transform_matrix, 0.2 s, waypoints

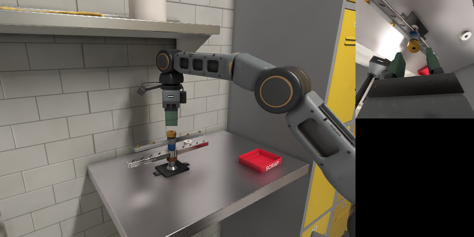R 610 -3 185, 0 0 -100, 65 -76 0, 50. Base. Camera 128 520 400, 63 -72 -29, -75 -66 -1
matrix: 0.762 0.648 0.002 0.610 0.648 -0.762 0.000 -0.003 0.001 0.001 -1.000 0.185; gripper: 0.050
base: 0.000 0.000 0.000

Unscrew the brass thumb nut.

matrix: 0.805 0.593 0.002 0.611 0.593 -0.805 0.000 -0.001 0.001 0.001 -1.000 0.177
